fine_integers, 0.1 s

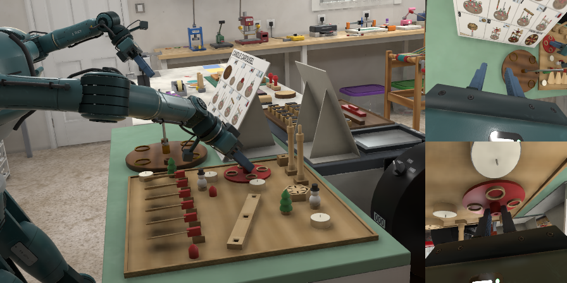R 644 -56 34, 62 16 -77, -26 97 0, 21. L 430 379 225, 54 -24 -81, -13 -97 20, 38. Base. Camera 429 -1167 450, 12 95 -29, 99 -14 -8
64428,-5583,3400,-3189,24253,1112,2059,42988,37908,22531,27856,-1030,8410,3820,0,0,0

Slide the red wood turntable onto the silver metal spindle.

64411,-5536,3912,-3190,24247,1111,953,42982,37909,22532,27851,-1031,8420,3820,3,5,1
